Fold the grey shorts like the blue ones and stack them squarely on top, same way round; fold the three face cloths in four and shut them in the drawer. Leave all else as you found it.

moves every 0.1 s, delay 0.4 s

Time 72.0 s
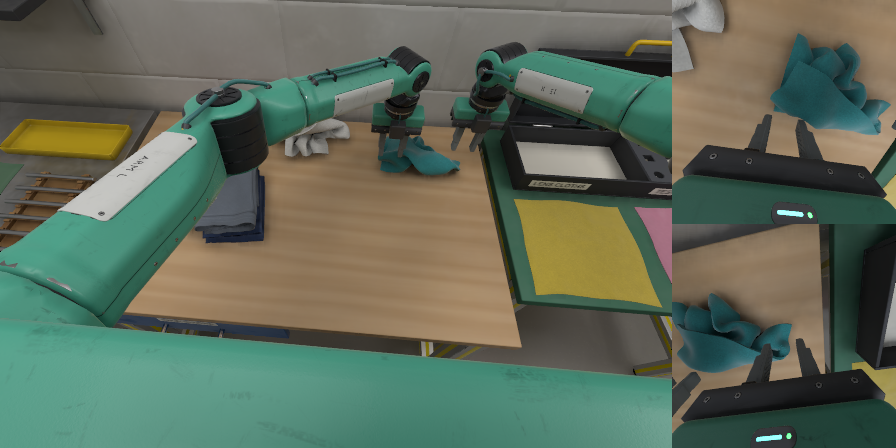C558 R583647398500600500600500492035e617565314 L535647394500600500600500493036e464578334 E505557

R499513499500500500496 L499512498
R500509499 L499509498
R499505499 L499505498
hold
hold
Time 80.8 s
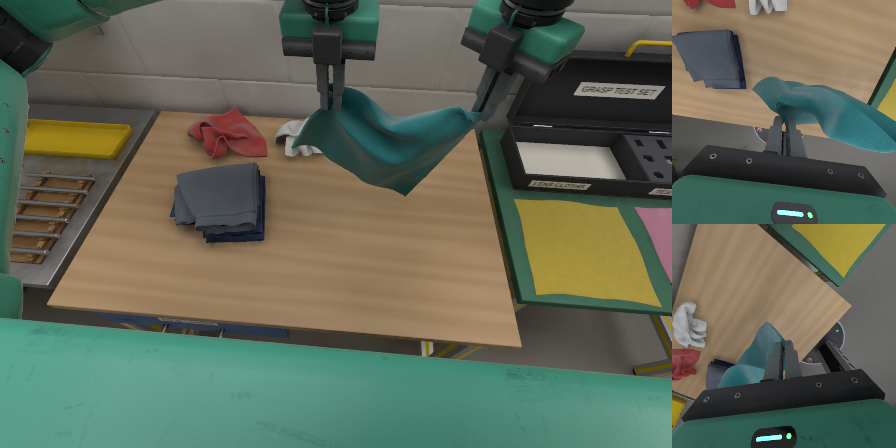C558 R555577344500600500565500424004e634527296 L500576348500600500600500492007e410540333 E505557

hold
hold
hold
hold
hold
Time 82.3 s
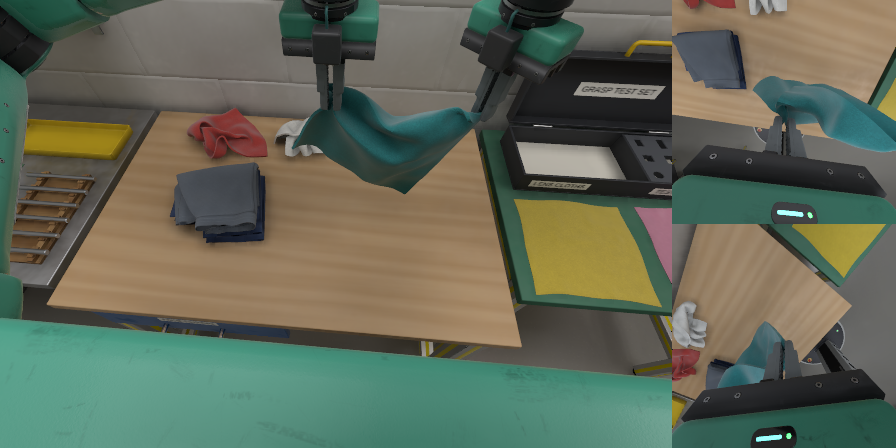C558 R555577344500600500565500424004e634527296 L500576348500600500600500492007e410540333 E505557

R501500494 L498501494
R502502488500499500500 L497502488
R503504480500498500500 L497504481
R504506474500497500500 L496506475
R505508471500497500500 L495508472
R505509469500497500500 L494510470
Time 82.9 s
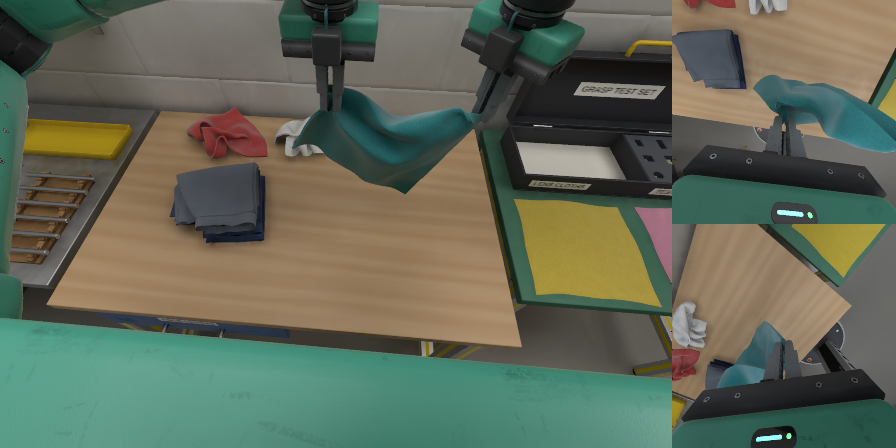C558 R555577343500600499565500424004e635527296 L499577347500600500600500492007e410540333 E505557

R505510469500497500500 L494511470
R504511469500497499500e511503487 L495511470e494502499
R504512469500497499500 L495512470
R504512470500496500500 L495512471
R504514470499496500500 L495514471
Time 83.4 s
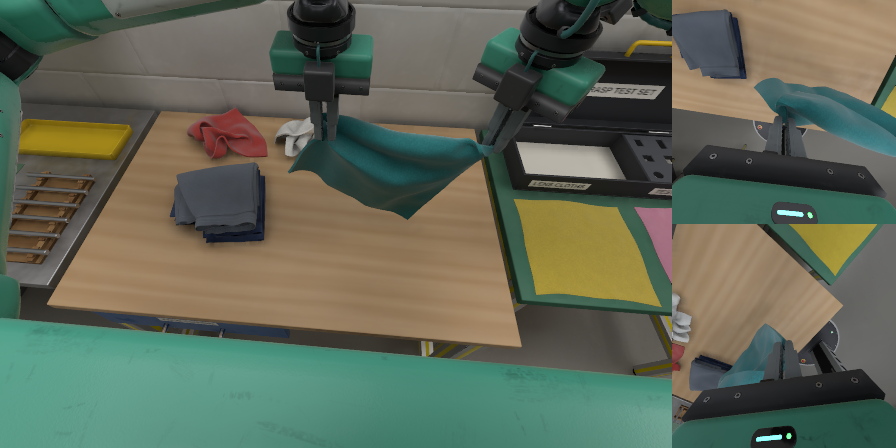C558 R557581331500600500569500427004e641530290 L497581335500600500600500492007e407542332 E505557

R504515471499496500500 L495514472
R503514473500496500500 L495514473
R502513475500497500500 L496513476
R501511480500497500500 L497511481
R501508486e503501495 L498508486
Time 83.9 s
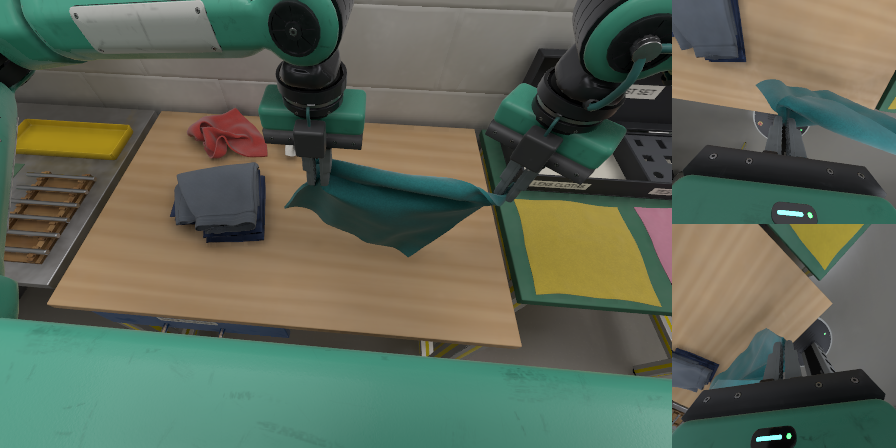C558 R560588315500600500573500432004e647533283 L495588320500600500600500492007e405544332 E505557

Re500499498
R500500497 L498500497
L498499499500500499500
hold
L499500499500500500500
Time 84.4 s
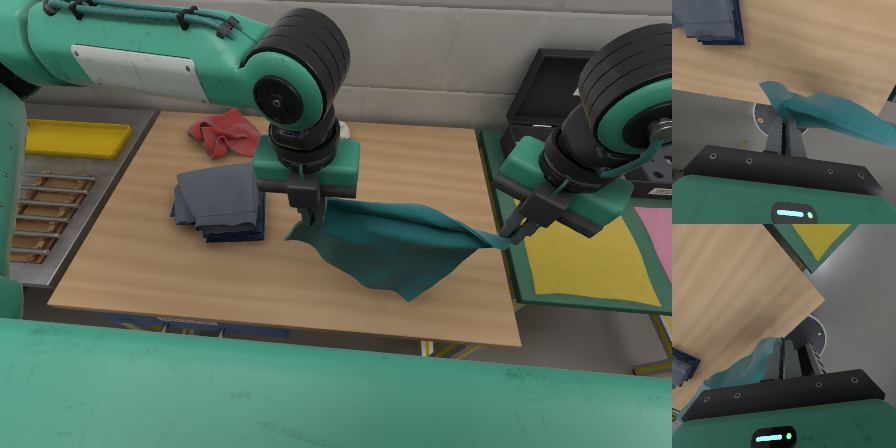C558 R561595304500600500577500436004e650537279 L494594309500600500600500492007e405547333 E505557

hold
L499499499
hold
hold
hold
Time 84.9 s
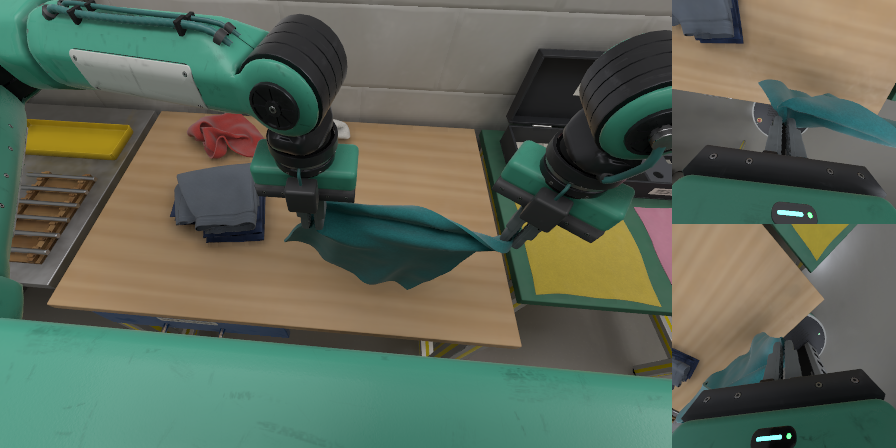C558 R562595303500600500577500436004e651537278 L494595309501600500600499492007e405547333 E505557

hold
hold
hold
hold
hold
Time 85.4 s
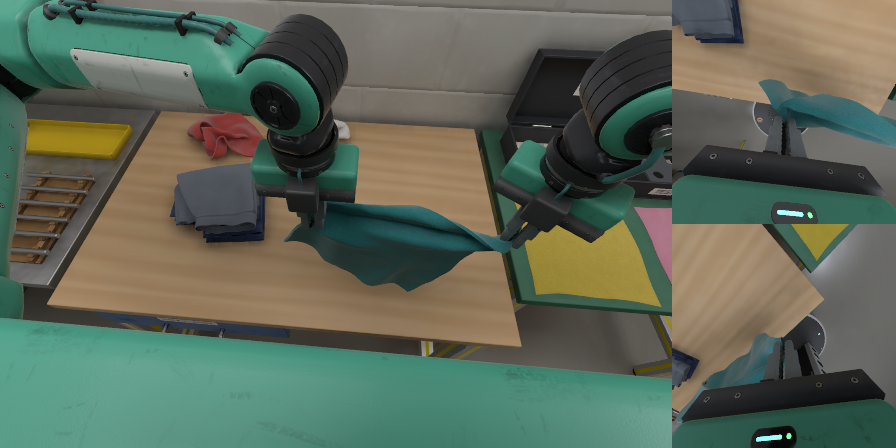C558 R562595303500600500577500436004e651537278 L494595309500600500600500492007e405547333 E505557

hold
hold
hold
hold
hold
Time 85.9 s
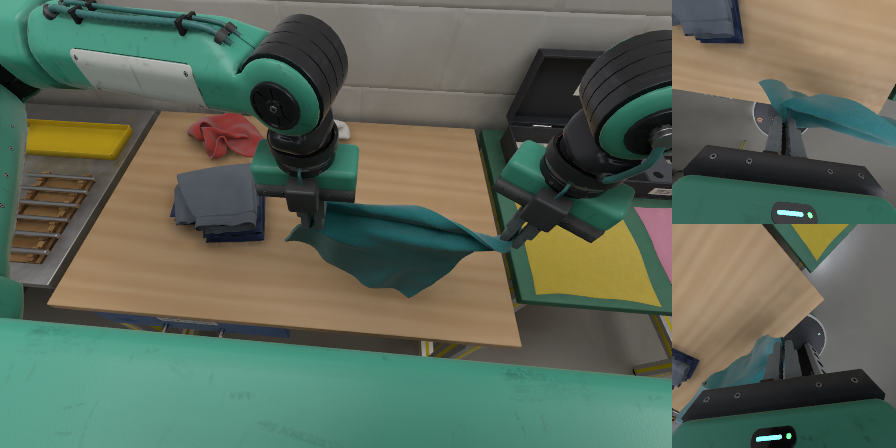C558 R562595303500600500577500436004e651537278 L494595309500600500600500492007e405547333 E505557

hold
hold
hold
R499505498500499499500 L499506497
R498511497500498499500 L499513494
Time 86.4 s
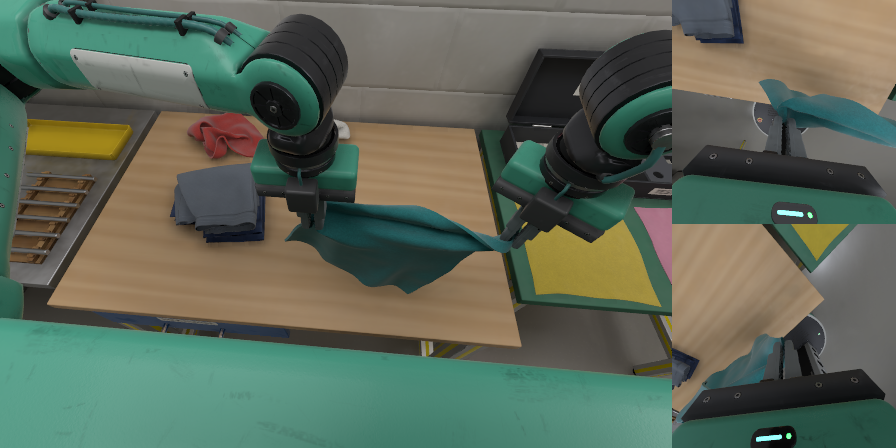C558 R562595303500600500577500436004e651537278 L494595309500600500600500492007e405547333 E505557

R497519496500497500500 L498522492
R496524496500497500500 L498528493
R496528496500496500500 L498532493
R497528497500496500500e498512507 L499532495
R497527498500496500500 L499531497
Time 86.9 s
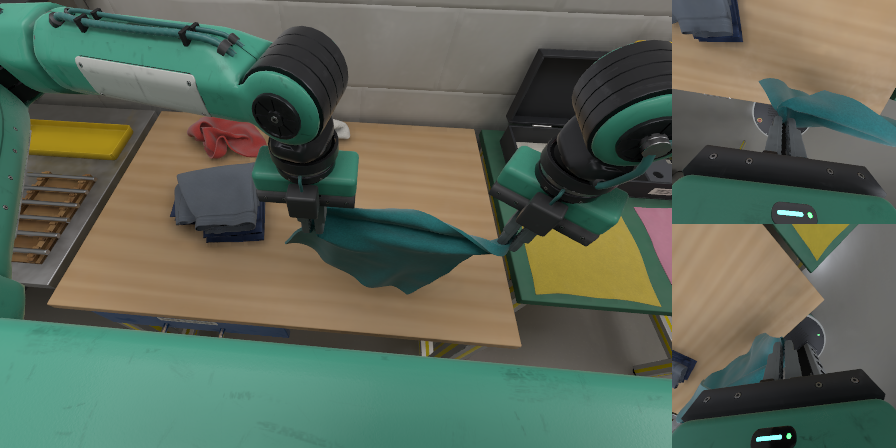C558 R561597303501600500578500437004e650538279 L494598308500600500600500492007e405549333 E505557

R497526499500496500500 L499530498
R497524504500496500500 L499528502
R498522511500496500500 L500526506
R499521520500496500500 L500525512e496510498
R499520527501497500500e492508510 L501524516e497511497
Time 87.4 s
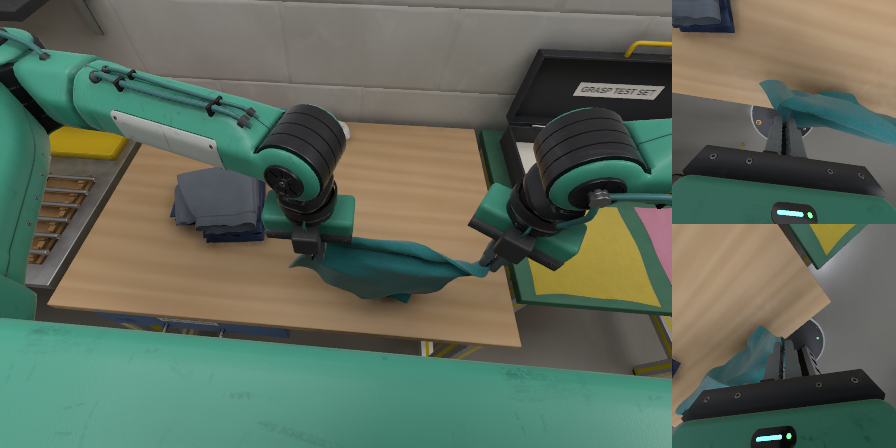C558 R560612302501600500581499442004e649545283 L494614305500600500600500492007e406559333 E505557

R499518532501497500500e492505512 L501522520e497511497
R500517535501497500500e492506512 L501521521
R500517533500497500500e492508512 L501520521
R499517532500497500500e491508513 L501519520
R499517530501496500500e490508513 L501517519
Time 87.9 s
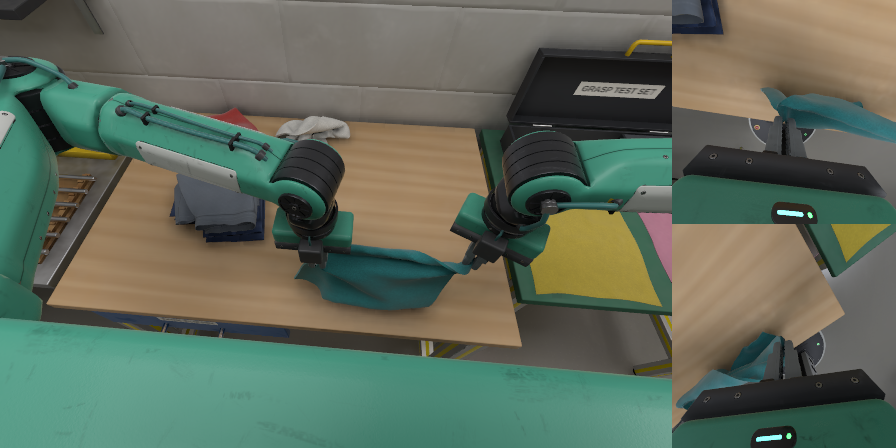C558 R559624310501600499585499447004e647550288 L494628310500600500600500492007e405567332 E505557

R499516529501497500500e491507512 L501516520
R498515529501497500500e489506514 L501514521
R498516529500497500500 L500514521
R498515530500497500500 L500513521
R498514530501497500500 L501513521
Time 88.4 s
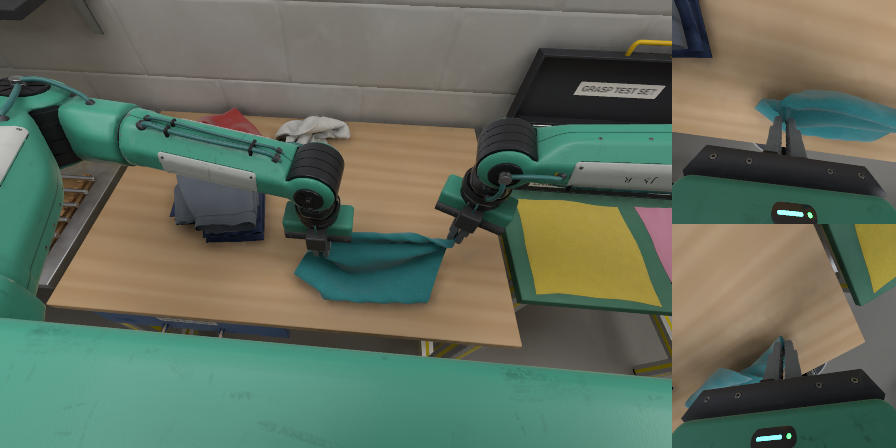C558 R560635327501600499588499452004e642554294 L495639321500600499600500492007e404572331 E505557

R498514530501497500500 L501512522
R498514530501497500500 L500511522
R498513531 L500510522
R497513530 L501509522
R497512531 L501508522e507501502
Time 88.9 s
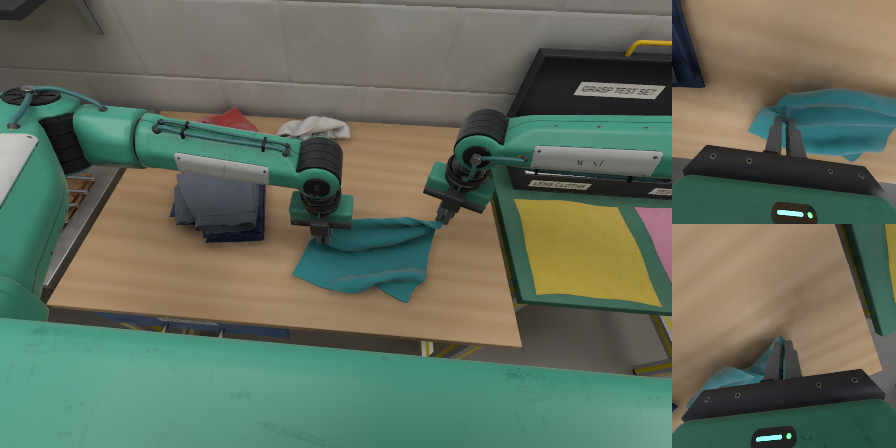C558 R559643343501600499590499457004e636558301 L495647333500600499600500492007e404575331 E505557

R497512531 L501507521e506500502
R497510529 L501506520501500500500e507501502
R497509526 L501505519
R498507521 L500503515
R499505514 L500502510
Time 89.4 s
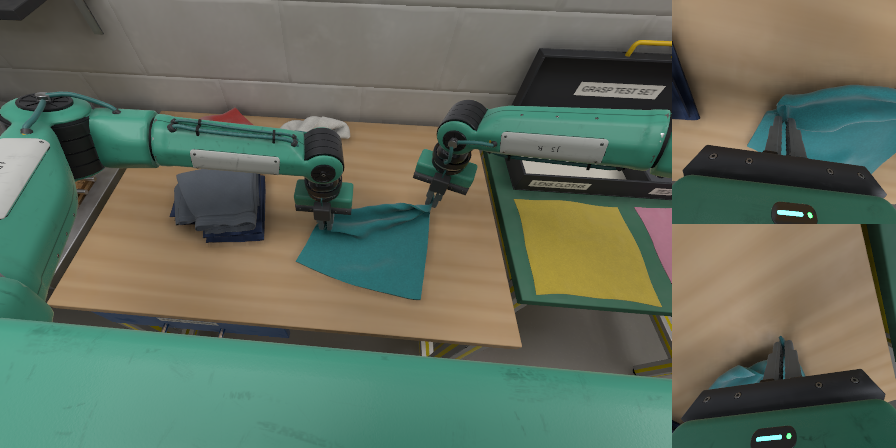C558 R558651360501600499591499459004e627563308 L496653345500600499600500492007e407577331 E505557

R499501507
L500499500
L500499499
hold
hold
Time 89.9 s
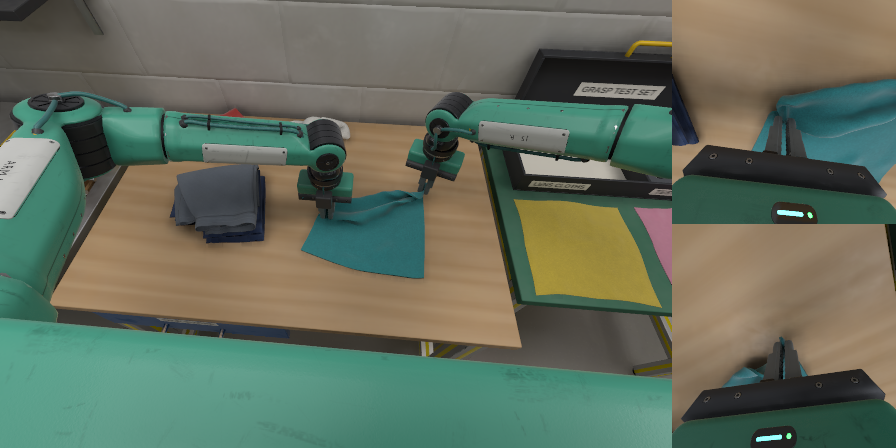C558 R557657373501600500591499459004e619567313 L496656354500600500600500492007e409578331 E505557

hold
hold
L501499499
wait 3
R500499499500500501517 L500499499500500500514
R501497498500500501530 L500498499500500500527
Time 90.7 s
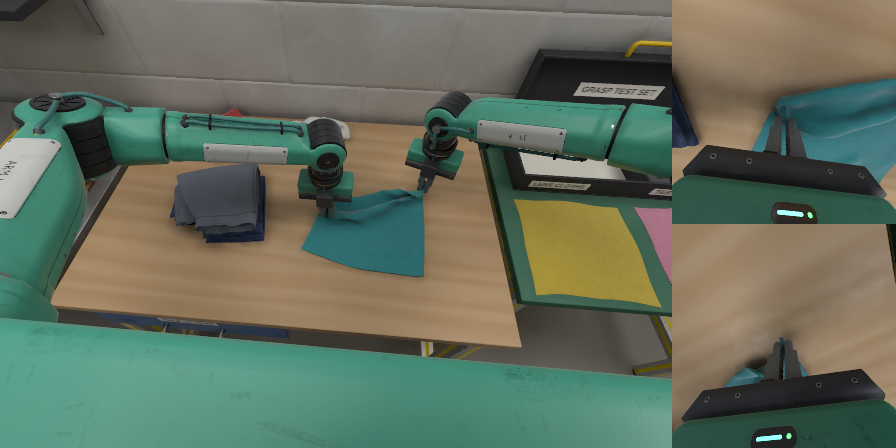C558 R557657373501600500591499459004e619567313 L496657354500600500600500492007e409578332 E505557

R502492497500498501500 L499493498
R502486496500496501500 L498487497
R501478492500495500500 L497478494
R501472488500494500500 L495473492
R501476485500494500500e509486495 L495476491
